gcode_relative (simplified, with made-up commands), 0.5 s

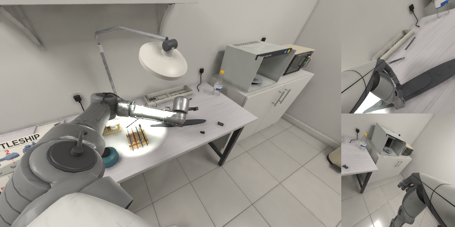R 603 -302 356, 0 0 -100, 100 0 0, 104, tips 9 -10 133, 25 112 135, 7 113 135, -11 113 131. L 642 355 43, 0 0 -100, -67 -75 0, 7, tips 17 -34 122, 18 -67 124, 7 -47 75, -11 -44 67. Base. Head 34 41. Camera 125 48 627, 62 43 -66, 57 -82 0

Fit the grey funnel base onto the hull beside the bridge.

T2 G91 G1 X5.8 Y-5.2 Z-17.4 A0.0 B0.0 C0.0 S4.2
